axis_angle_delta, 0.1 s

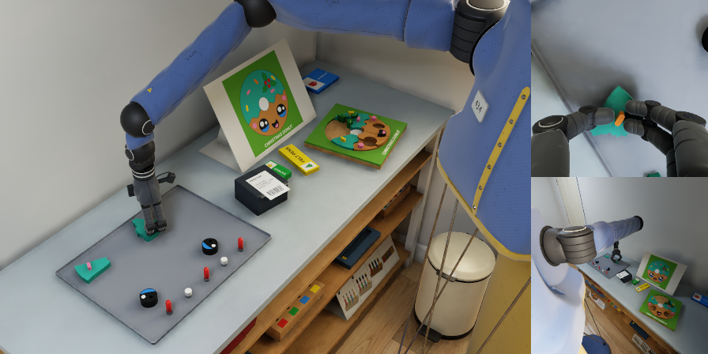R 861 -424 22, -1 3 -100, -20 98 3, 14, tips 0 -19 159, 15 17 160, -15 17 160. Camera 851 949 1276, -18 -76 -63, -98 22 1

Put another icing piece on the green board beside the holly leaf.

position: 0.0 0.0 0.0; rotation: -0.25 -0.81 -0.53 0.1; gripper: 1.2; thumb: 0.0 0.2 0.0; index: 0.0 -0.2 0.0; middle: 0.0 -0.2 0.0
